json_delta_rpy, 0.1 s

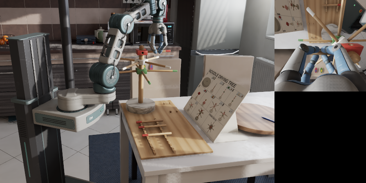R 351 441 1122, 2 1 -100, -97 24 -1, 16, tips 0 -17 157, 17 0 157, 0 19 157, -19 0 157. Base. Camera 816 -1086 1439, -34 88 -34, 93 36 1

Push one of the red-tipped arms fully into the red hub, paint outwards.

{"arm": {"position": {"x": -1.9, "y": -1.3, "z": -0.8}, "grip": 0.01}}
